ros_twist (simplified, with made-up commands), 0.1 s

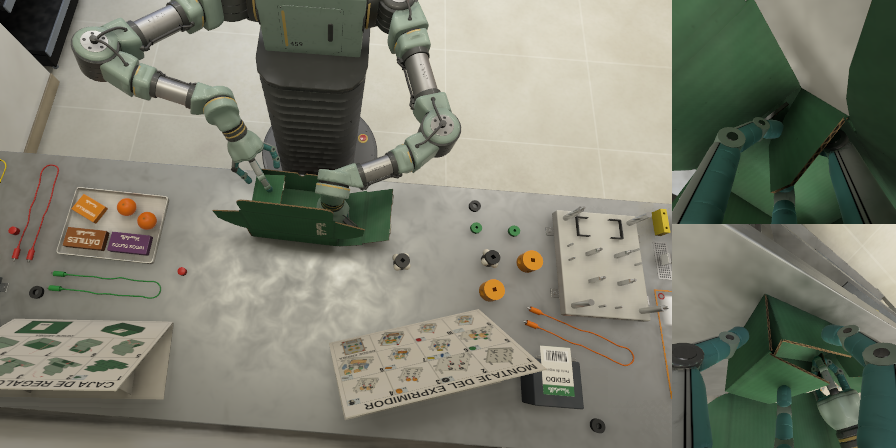R 454 -109 85, 37 37 -85, -7 93 37, 87, tips 0 -49 146, 45 25 146, -47 27 147. L 569 87 21, 16 -1 -99, 97 -17 16, 0, tips 0 6 146, 8 -4 144, -5 -2 145. Base. Camera 912 102 1149, -30 0 -95, -7 100 2

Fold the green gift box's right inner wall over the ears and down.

right_twist: {linear: {x: 0.010, y: 0.011, z: -0.005}, angular: {x: -0.06, y: -0.02, z: 0.00}}
right_gripper: {position: 0.091}
right_thumb: {thumb_x: 0.000, thumb_y: 0.019, thumb_z: 0.001}
right_index: {index_x: -0.011, index_y: -0.010, index_z: -0.002}
right_middle: {middle_x: 0.015, middle_y: -0.010, middle_z: -0.004}
left_twist: {linear: {x: 0.000, y: 0.000, z: 0.000}, angular: {x: 0.00, y: 0.00, z: 0.00}}
left_gripper: {position: 0.025}
left_thumb: {thumb_x: 0.000, thumb_y: 0.000, thumb_z: 0.000}
left_index: {index_x: 0.000, index_y: 0.000, index_z: 0.000}
left_middle: {middle_x: 0.000, middle_y: 0.000, middle_z: 0.000}
cmd_vel: {linear: {x: 0.000, y: 0.000}, angular: {z: 0.00}}
